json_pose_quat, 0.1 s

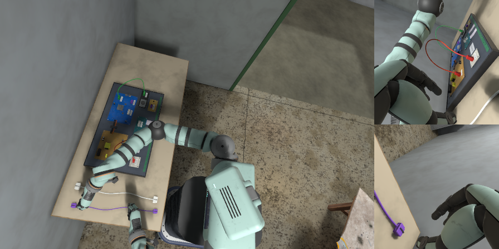R 634 54 915, 53 4 -85, 3 100 6, 19, tips 13 17 104, 13 61 105, 5 36 63. L 425 66 946, 47 -33 -82, -18 87 -45, 19, tips 13 -18 104, 13 -61 105, 5 -36 62. Base. Camera 387 119 1960, -13 -45 -88, -97 -13 21
{"right": {"position": [0.634, 0.054, 0.915], "rotation": [0.273, 0.020, 0.961, 0.024], "gripper": 0.019, "thumb": [0.013, 0.017, 0.104], "index": [0.013, 0.061, 0.105], "middle": [0.005, 0.036, 0.063]}, "left": {"position": [0.425, 0.066, 0.946], "rotation": [0.216, -0.141, 0.944, -0.207], "gripper": 0.019, "thumb": [0.013, -0.018, 0.104], "index": [0.013, -0.061, 0.105], "middle": [0.005, -0.036, 0.062]}, "base": [0.000, 0.000, 0.000]}

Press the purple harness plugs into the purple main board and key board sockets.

{"right": {"position": [0.640, 0.059, 0.908], "rotation": [0.279, 0.007, 0.960, 0.023], "thumb": [0.013, 0.018, 0.104]}, "left": {"position": [0.413, 0.063, 0.937], "rotation": [0.088, -0.158, 0.965, -0.190], "gripper": 0.018, "thumb": [0.013, -0.017, 0.104]}}
